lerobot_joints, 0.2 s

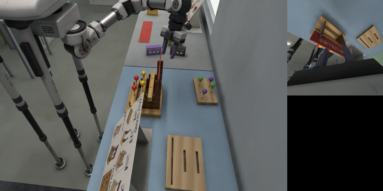R joints -57 107 74 95 55 101 78, 698 8 308, -16 -23 -96, 83 -56 0, 44. Torso joints 681. Base. Camera 733 -815 856, -13 69 -71, 98 18 -1
{"j1.pos": -57.2, "j2.pos": 107.2, "j3.pos": 74.2, "j4.pos": 94.8, "j5.pos": 54.8, "j6.pos": 100.8, "j7.pos": 78.1, "grip.pos": 40, "t1.pos": 681.1, "forward.pos": 0.0, "left.pos": 0.0, "turn_left.pos": 0.0}

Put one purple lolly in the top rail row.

{"j1.pos": -52.6, "j2.pos": 107.5, "j3.pos": 77.5, "j4.pos": 90.6, "j5.pos": 60.8, "j6.pos": 101.6, "j7.pos": 87.8, "grip.pos": 40, "t1.pos": 682.0, "forward.pos": 0.0, "left.pos": -0.1, "turn_left.pos": 0.0}
